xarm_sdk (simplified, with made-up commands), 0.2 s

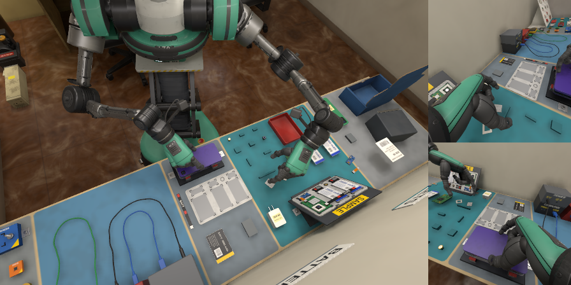R 485 95 63, -15 46 -88, 94 35 2, 37, tips 16 11 125, 15 82 125, 6 45 63, -11 43 56, -22 42 51. L 549 338 90, -12 -43 -89, -95 31 -2, 52, tips 15 -1 124, 15 -92 125, 6 -44 74, -10 -40 66, -21 -39 59. Base. Camera 800 84 754, -47 9 -88, 9 99 6
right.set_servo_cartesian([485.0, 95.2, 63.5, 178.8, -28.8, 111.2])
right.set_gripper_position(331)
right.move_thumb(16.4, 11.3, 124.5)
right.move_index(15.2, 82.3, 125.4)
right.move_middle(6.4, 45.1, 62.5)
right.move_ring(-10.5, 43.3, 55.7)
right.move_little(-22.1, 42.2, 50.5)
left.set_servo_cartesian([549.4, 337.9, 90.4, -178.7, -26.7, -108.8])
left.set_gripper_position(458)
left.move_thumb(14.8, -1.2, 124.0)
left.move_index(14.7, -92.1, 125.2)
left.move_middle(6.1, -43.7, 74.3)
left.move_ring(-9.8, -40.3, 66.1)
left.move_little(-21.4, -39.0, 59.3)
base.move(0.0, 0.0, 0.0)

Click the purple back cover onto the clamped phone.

right.set_servo_cartesian([485.3, 92.9, 58.1, 179.9, -28.6, 111.1])
right.set_gripper_position(196)
right.move_thumb(16.6, 28.1, 122.4)
right.move_index(16.5, 65.8, 123.3)
right.move_middle(6.4, 45.1, 62.6)
right.move_ring(-10.7, 43.6, 55.5)
right.move_little(-21.6, 41.7, 50.8)
left.set_servo_cartesian([549.3, 337.9, 90.6, -178.7, -26.7, -108.8])
left.move_thumb(14.4, -1.1, 123.8)
left.move_index(14.4, -92.8, 124.9)
left.move_middle(6.1, -43.7, 73.9)
left.move_ring(-9.9, -40.1, 65.4)
left.move_little(-21.2, -39.0, 59.4)
base.move(0.1, 0.0, 0.0)
